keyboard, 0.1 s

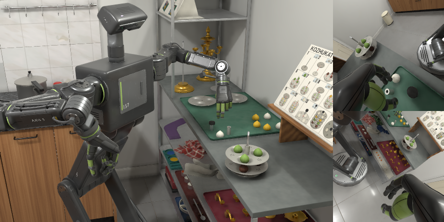R -208 577 965, -18 97 -14, 75 23 62, 18, tips 15 31 124, 23 63 126, 6 63 125, -10 40 66, -21 39 60. L 254 694 1691, 3 99 11, 8 -12 99, 40, tips 15 -19 125, 24 -74 125, 6 -74 125, -10 -40 66, -21 -39 59. Base. Camera 800, 0 37 93, 100 1 0

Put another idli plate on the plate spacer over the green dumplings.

R> x1 L> x1 B 2 21 2.6
